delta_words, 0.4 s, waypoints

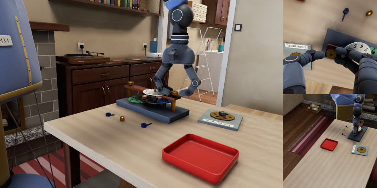R 129 192 732, 1 100 0, -88 1 48, 28, tips 0 -26 158, 15 24 160, -15 25 160. Camera 278, 1 26 97, 100 -4 0

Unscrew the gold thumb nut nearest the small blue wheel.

R left 1 down 1 near 1 cw 45 open 1t500499500i500500500m500500500
